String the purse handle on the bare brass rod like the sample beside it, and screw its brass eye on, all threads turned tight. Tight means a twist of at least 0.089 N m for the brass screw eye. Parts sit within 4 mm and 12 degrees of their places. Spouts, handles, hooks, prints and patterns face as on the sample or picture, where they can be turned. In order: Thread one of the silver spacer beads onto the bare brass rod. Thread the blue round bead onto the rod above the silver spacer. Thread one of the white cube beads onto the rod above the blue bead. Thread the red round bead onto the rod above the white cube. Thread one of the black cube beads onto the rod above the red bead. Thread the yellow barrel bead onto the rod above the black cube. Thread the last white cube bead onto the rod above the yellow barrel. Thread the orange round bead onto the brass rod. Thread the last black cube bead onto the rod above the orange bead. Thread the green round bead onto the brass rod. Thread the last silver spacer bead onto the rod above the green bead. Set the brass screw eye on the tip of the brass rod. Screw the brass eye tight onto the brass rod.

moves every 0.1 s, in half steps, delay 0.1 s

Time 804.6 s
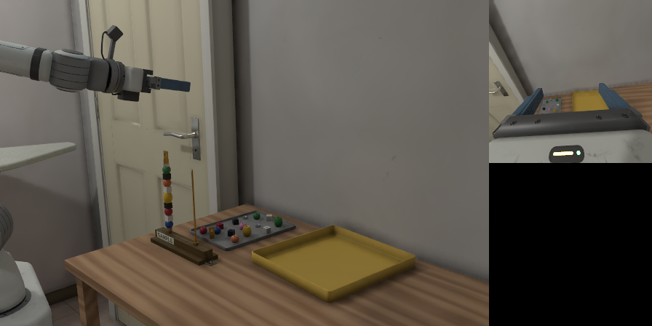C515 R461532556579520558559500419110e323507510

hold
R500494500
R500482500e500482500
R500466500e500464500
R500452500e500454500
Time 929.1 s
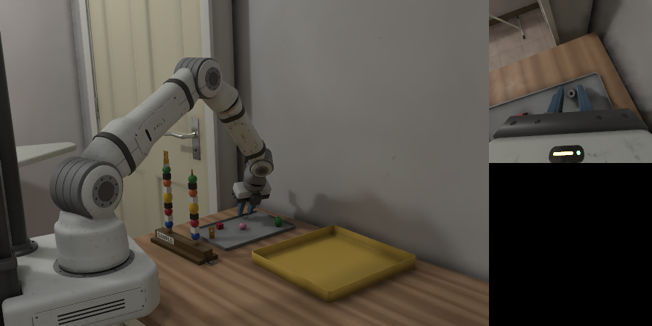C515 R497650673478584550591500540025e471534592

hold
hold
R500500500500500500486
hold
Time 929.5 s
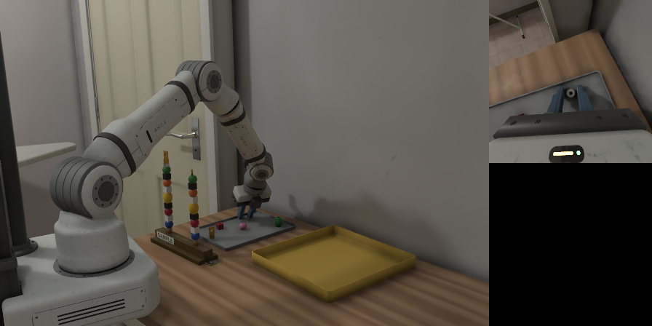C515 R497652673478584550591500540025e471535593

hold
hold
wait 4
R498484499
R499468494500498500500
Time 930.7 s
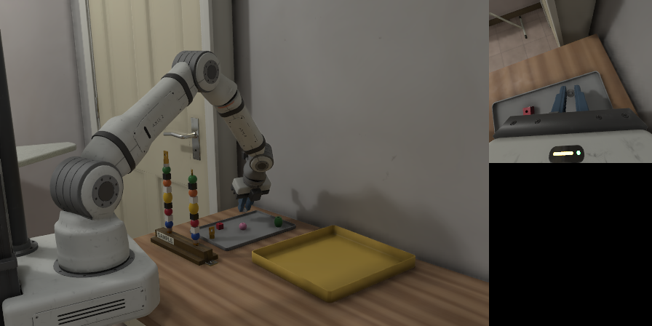C515 R496641667477584549590500543015e469523586

R484428422500490500500
R484428420500488500500
R482430419499488502500
R482430419497488501500
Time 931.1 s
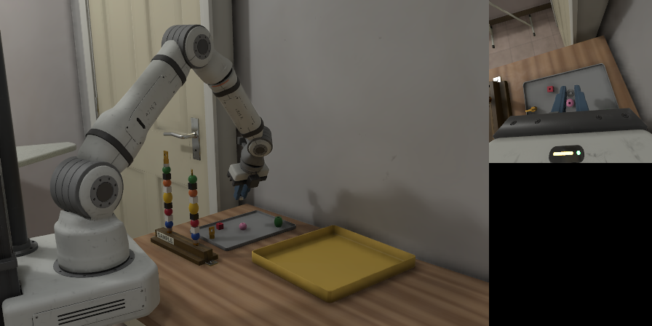C515 R493628653474584548587499549015e466512577

R479432419497490501500
R476430420500490500500
R473432417500490500500
R470434418500488500500
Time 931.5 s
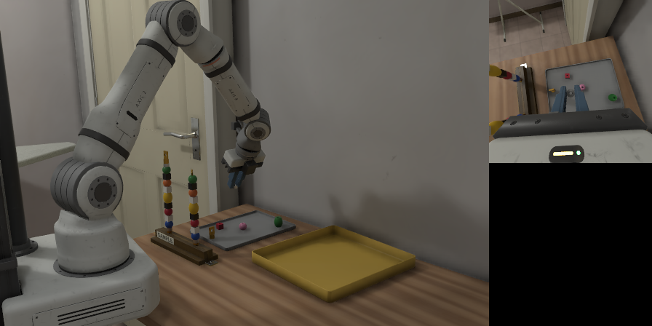C515 R489614637471584546584500555015e460499563

R466438417499490502500
R462440420499490502500
R456444418499490502500
R450446419500492500500
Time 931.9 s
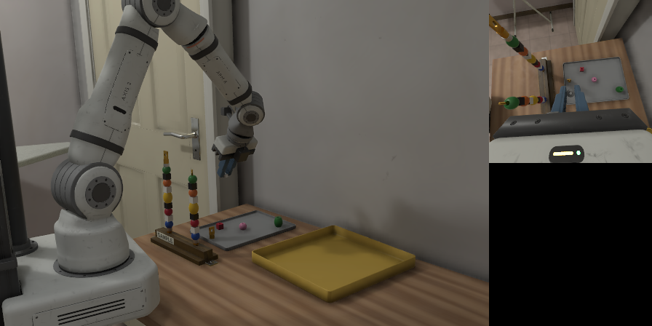C515 R482601620467584544580499560015e450489549

R444454425500494500500
R441462433497494501500
R448476449
R463486466
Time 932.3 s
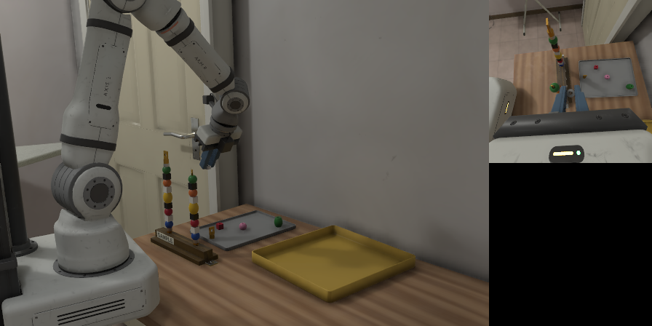C515 R470590603465584542577500564015e433481533

R481494482500498500500
hold
hold
hold
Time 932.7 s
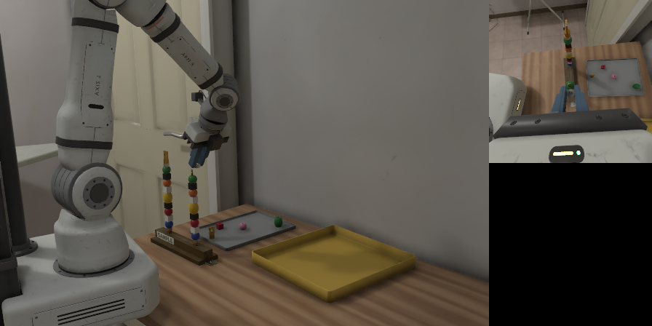C515 R466589600465584541576500565015e431480531

hold
hold
R500500500
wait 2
R497500501
R494500506
R491502506
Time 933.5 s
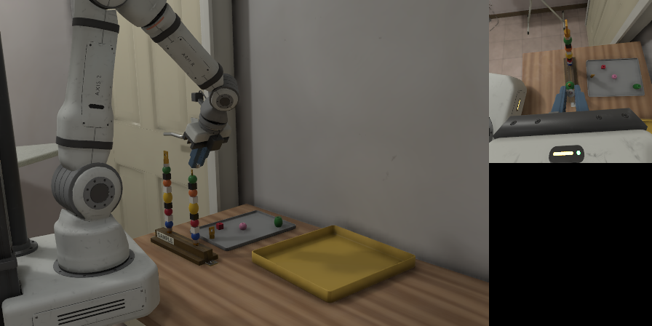C515 R466589600465584541576500565015e431480531

R490502508
R493502507
R492500509
R492502509
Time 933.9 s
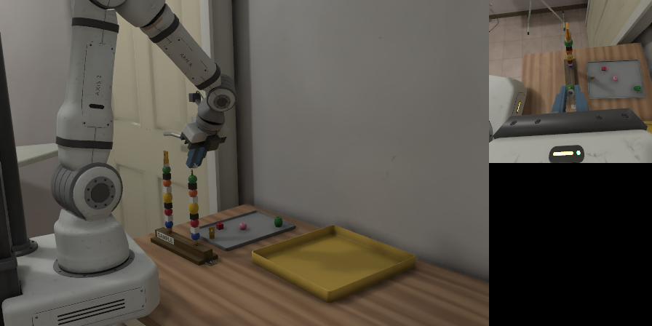C515 R464590602465584541576500565015e430480532

R491502506
R492504504
R495506504
R498508503
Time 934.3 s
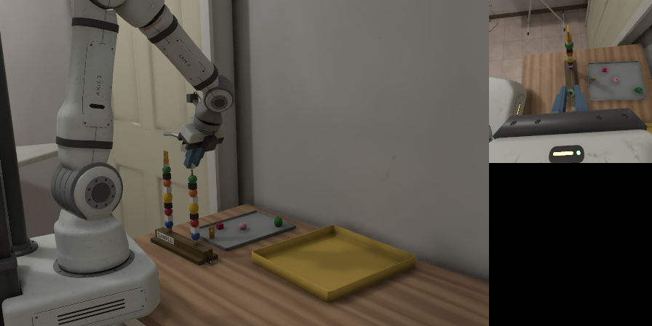C515 R462591603465584541576500565015e430481532

R499510502
R500512500
R500512500
R500510500
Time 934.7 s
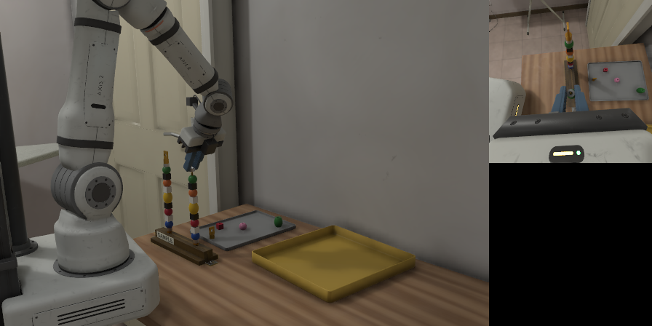C515 R462593603465584541576500565015e432481534

R500508500
R500508500
R500508500
R500508500
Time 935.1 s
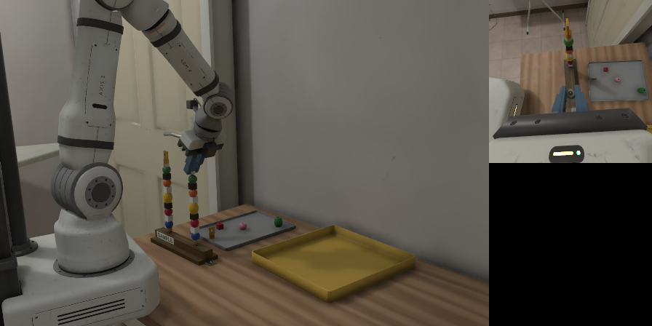C515 R462595603465584541576500565015e433481535

R500508500
R500508500
R500500500
hold
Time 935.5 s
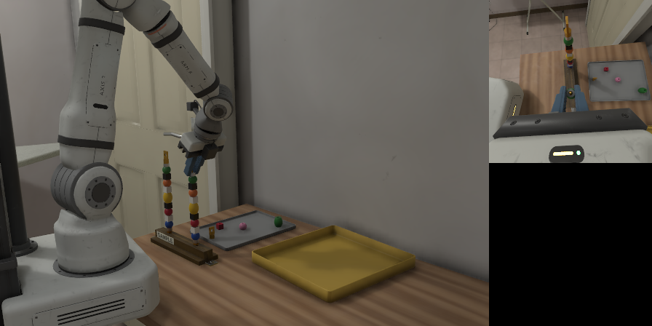C515 R462596603465584542576500565015e433481535

R500500500
hold
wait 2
R500500500500500500512
hold
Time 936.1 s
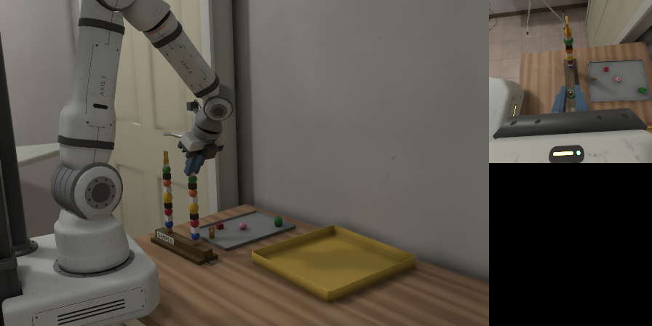C515 R462595603465584541576500565015e433481535

hold
hold
hold
hold
R510496488
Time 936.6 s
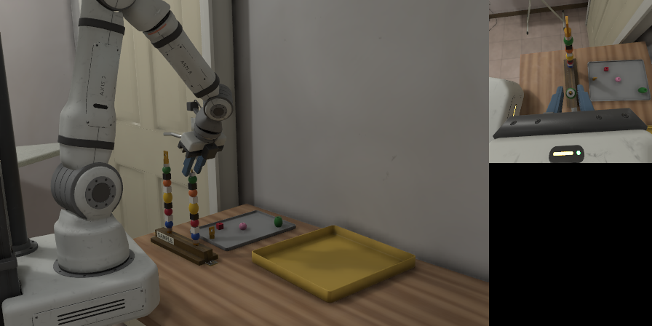C515 R462595603465584541576500565027e433481535

R522492474
R530490465
R533494469
R535508487
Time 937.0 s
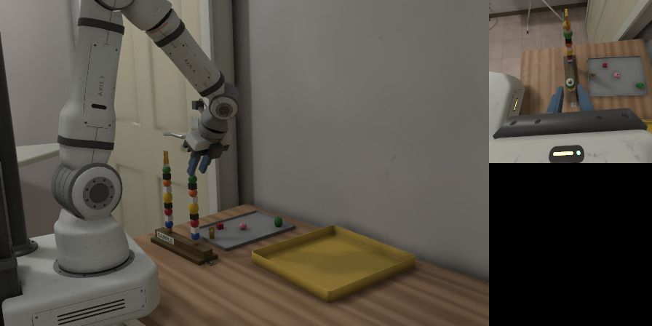C515 R467594598465584542576500565027e433481533

R541522508
R542542530
R541556546500502500500
R528570559498504499500
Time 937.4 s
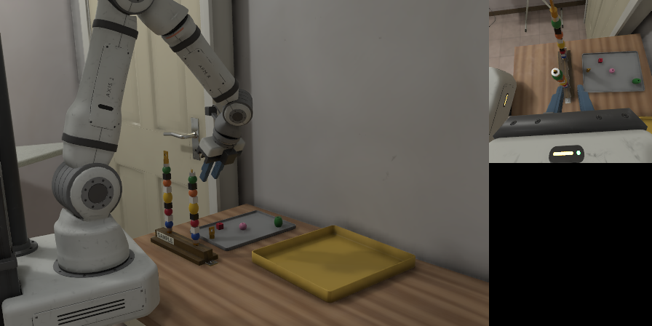C515 R476602602465584541576500565027e445485541

R515578565
R501582568498504496500
R494584568498506496500
R488584566498506496500
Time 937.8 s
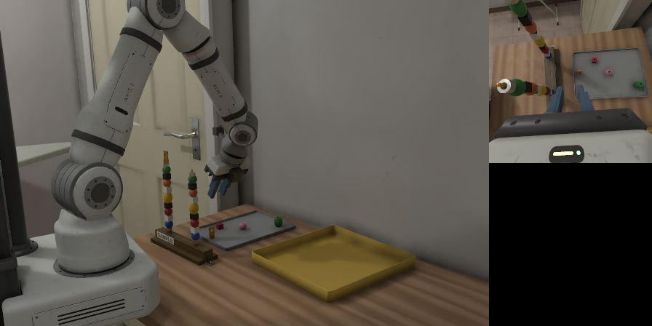C515 R478616614467585541578500563027e454491551

R483582566498506499500
R480578563498506499500
R479574558499506497500
R483558544499504497500
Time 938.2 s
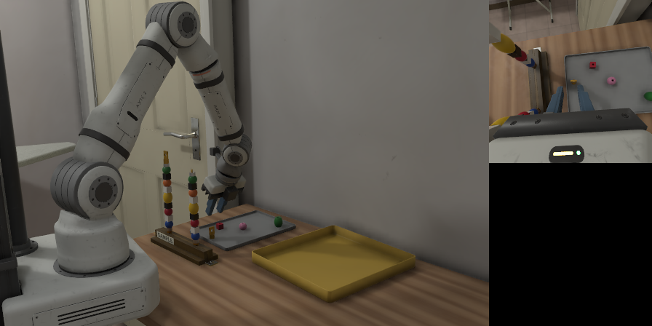C515 R474635629470586541580500559027e461504570

R489540531498504499500
R495520516
hold
hold
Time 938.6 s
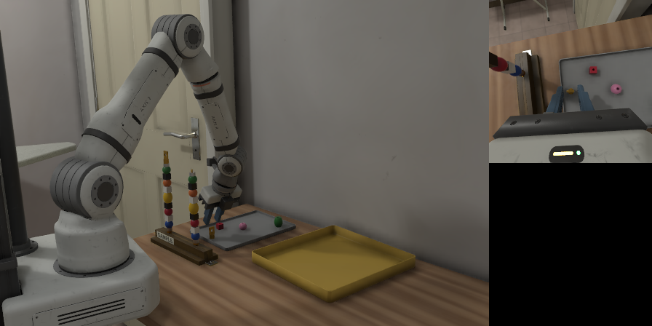C515 R472641633471587540581500558027e461508575

hold
hold
R500508500
R497518501
R497526501
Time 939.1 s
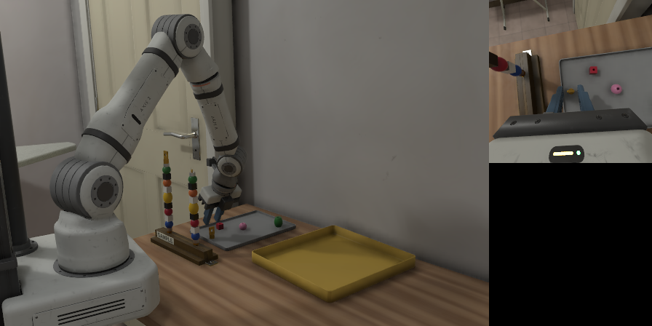C515 R472641633471587541581500558027e462509576

R497528501
R500526500
R500520500
hold
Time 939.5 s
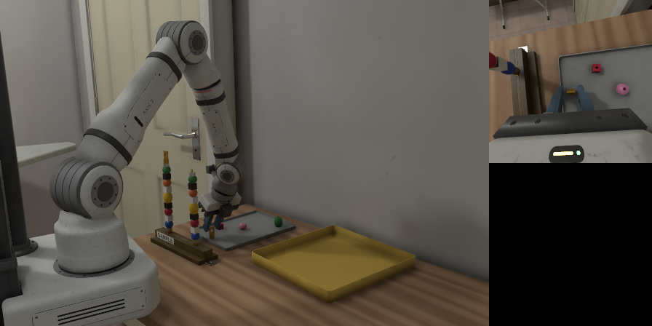C515 R472647633471587541581500558027e464512579

R500502500
hold
R500500500500500500485
hold
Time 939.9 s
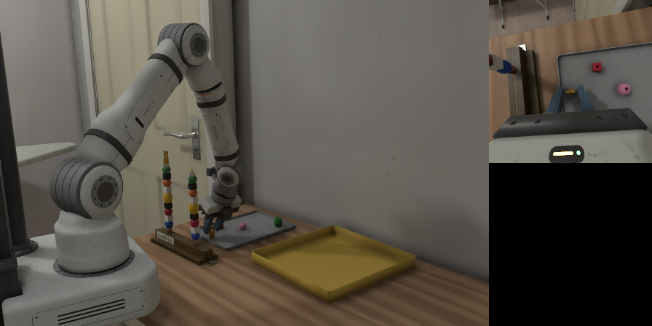C515 R472648633471587541581500558027e464513579

hold
hold
hold
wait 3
R501482498
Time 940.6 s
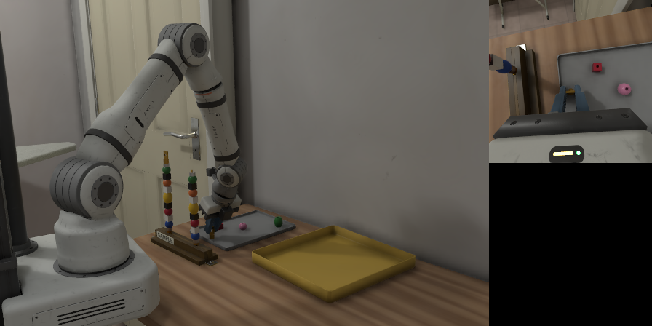C515 R472648633471587541581500558016e464513579

R502462497
R505436484501498498500
R509420472
R511408462500496500500
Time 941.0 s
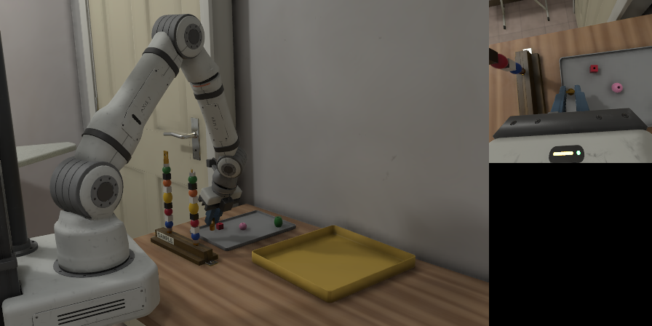C515 R473636630471587541581499559016e460504572

R514402457
R512402453499496502500
R510402449499496502500
R504404447500496500500
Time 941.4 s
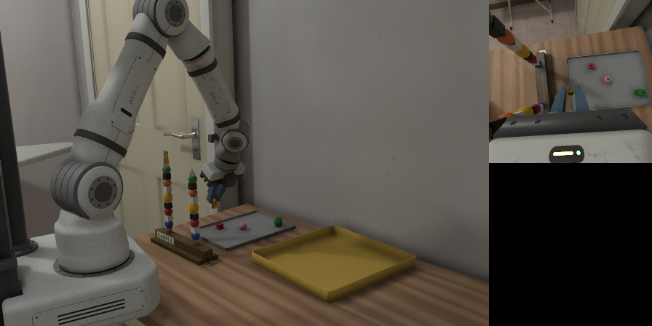C515 R475616621470586540580500561016e453493556

R499406447500496500500
R490408446500496500500
R483412443499494502500
R471418442
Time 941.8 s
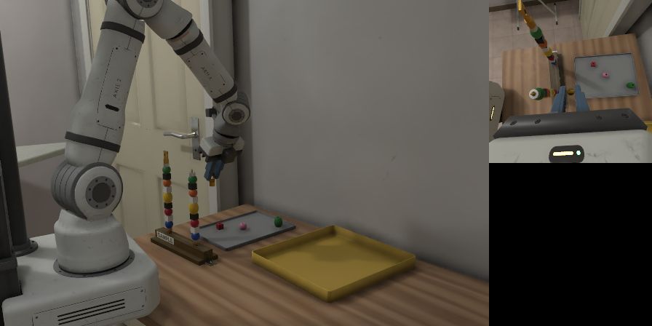C515 R474599611469587540578499562016e444486545

R464428445500496500500
R465448455500496500500
R470468469
R483486486
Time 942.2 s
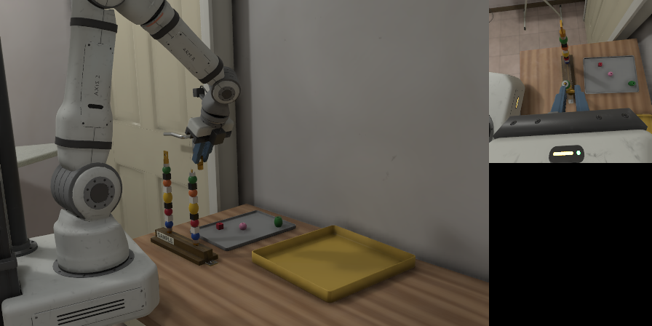C515 R468586600468587539576499564016e430480531

R493496496
hold
hold
hold
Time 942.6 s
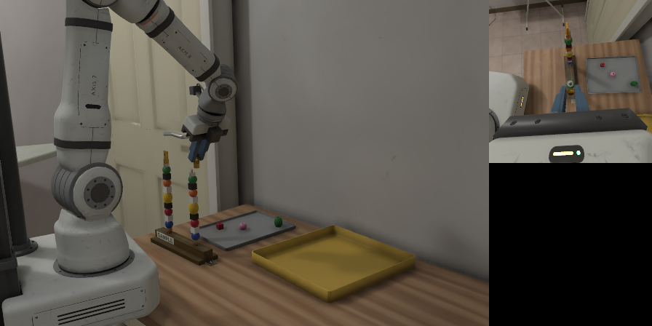C515 R466585599468587538576500565016e427480529

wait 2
R499500502
R496500507
R492500509
R492500509
